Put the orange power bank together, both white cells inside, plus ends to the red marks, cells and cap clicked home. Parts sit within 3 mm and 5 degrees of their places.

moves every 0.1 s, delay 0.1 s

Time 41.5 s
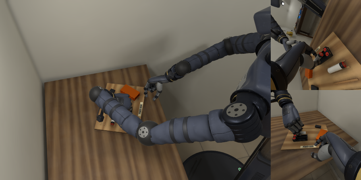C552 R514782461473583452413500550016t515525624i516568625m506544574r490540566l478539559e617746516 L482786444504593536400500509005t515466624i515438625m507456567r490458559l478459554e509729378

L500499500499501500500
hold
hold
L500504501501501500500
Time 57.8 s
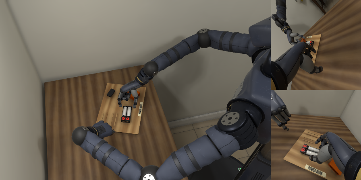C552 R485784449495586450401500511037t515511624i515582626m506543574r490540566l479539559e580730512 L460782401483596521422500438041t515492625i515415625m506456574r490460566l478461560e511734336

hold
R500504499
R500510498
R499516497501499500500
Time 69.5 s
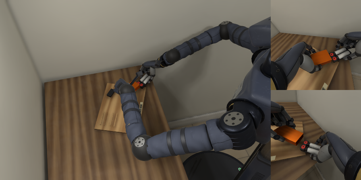C552 R508792500475592471423499563025t516519624i515573625m506545563r489543556l478542551e612734532 L486788478536586536570500429029t515484624i515426625m506455563r490458556l478458551e505735366

L501515500
L501511500
L500505500e500499501
hold
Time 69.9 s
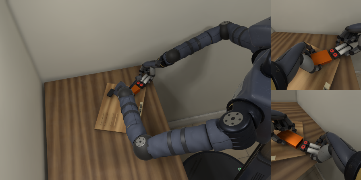C552 R508792500475592471423499563025t516519624i515573625m506545563r489543556l478542551e612734532 L486793478536586535569500427029t515484624i515426625m506455563r490458556l478458551e506737367

L501500499
Rt500520496
L500500500
hold
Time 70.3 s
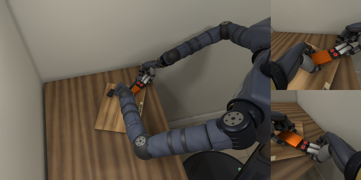C552 R508792500475592471423499563025t515519624i515573625m506545563r489543556l478542551e612734532 L487794478536587535569500428029t515484624i515426625m506455563r490458556l478458551e506736367

R499499498
R498500497499500500500
R497500497
R497500497499501499500
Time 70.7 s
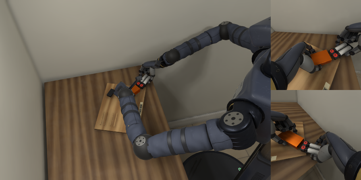C552 R507792499475592470423500563025t514519624i515573625m506545563r489543556l478542551e611734531 L486794478536587535569500428029t515484624i515426625m506455563r490458556l478458551e506736367

R497500497t503521495
R497499497
hold
R500498500499500501500
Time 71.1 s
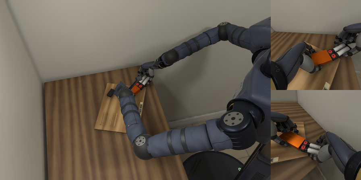C552 R506792498476592469423501564025t515519624i515573625m506545563r489543556l478542551e609735531 L486794478536587535569500428029t515484624i515426625m506455563r490458556l478458551e506736367

R500500501496500503500
R501504501493500506500
R501506501492500507500
R500505501493500506500
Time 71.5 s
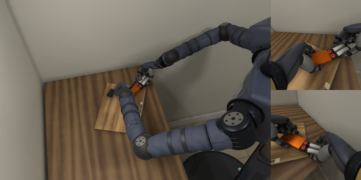C552 R506793498470588463423501564025t515519624i515573625m506545563r489543556l478542551e614737531 L486794478536587535569500428029t515484624i515426625m506455563r490458556l478458551e506736367

R498503501496500504500
R498501501498500502500
R498501499499501501500
R498500496500503500500
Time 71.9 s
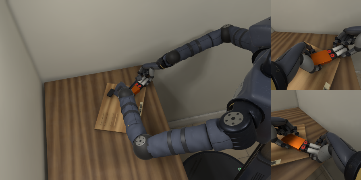C552 R505794498466584458423501564025t515519624i515573625m506545563r489543556l478542551e615739531 L486794478536587535569500428029t515484624i515426625m506455563r490458556l478458551e506736367

R498500491500507500500
R498500488500511500500e493510491
R499500492500508500500e494506494
R499499497
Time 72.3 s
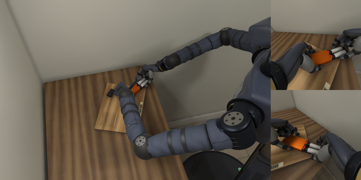C552 R504794494461584462431501572025t515519624i515573625m506545563r489543556l478542551e613742528 L486794478536587535569500428029t515484624i515426625m506455563r490458556l478458551e506736367

hold
hold
R498499498 Lt501477496
R496499495
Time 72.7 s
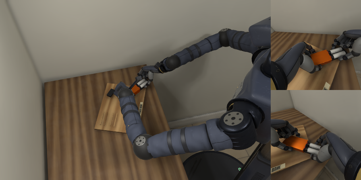C552 R504795494461584462431501573025t515519624i515573625m506545563r489543556l478542551e612742528 L486794478536587535569500428029t515484624i515426625m506455563r490458556l478458551e506736367

R493499492
R491500491t502515497i502485497
R492500493t501505499i501495499
R494499494t500499500i500501500
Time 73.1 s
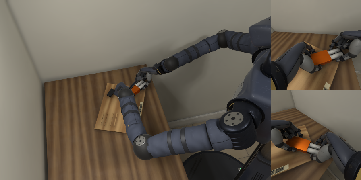C552 R501795491461584462431501573025t515519624i515573625m506545563r489543556l478542551e609744525 L486794478536587535569500428029t515484624i515426625m506455563r490458556l478458551e506736367

Rt500498500i500502500
Rt500497500i500503500
Rt500496500i500504500
R501500501t500495500i500506500m500499505r500498503l501498502
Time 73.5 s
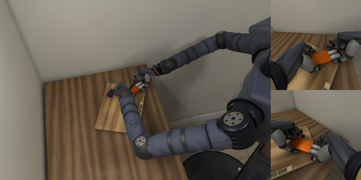C552 R499794490461584462431501573030t515516624i515576625m506545563r489543556l478542551e608744525 L486794478536587535569500428029t515484624i515426625m506455563r490458556l478458551e506736367

R504499504t500497500i500504500m500498507r501497504l501497503
R509497508m500498507r500500505l500499504
R516496513m500500506r500500503l500499503
R519497517m500501504r500500502
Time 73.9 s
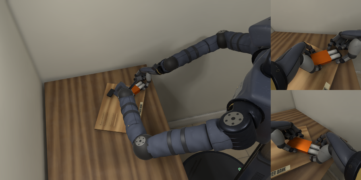C552 R502793492461584462431501573034t515512624i515581625m506543570r490541561l478540555e612743527 L486794478536586535569500428029t515484624i515426625m506455563r490458556l478458551e506736367

R518499516m500501503r500500502l500500502e518492511
R514500512499500499500t500505500i500496500r500499505l501500504
R512499504496500496500i500495500
R512498497492500492500t500505500i500495500
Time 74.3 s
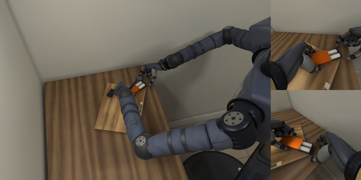C552 R509793498462584461431503573032t515514624i515579626m506544574r490540565l479539558e618739531 L486794478536587535569500428029t515484624i515426625m506455563r490458556l478458551e506736367

R510497491490500491500t500504500i500495500
R507498489491500491500t500500501i500499500
R500499490495500494500t500505500i500494499m500500499r500500499l500500499
R493500491498500498500t500502500i500499500m500500501l500501500
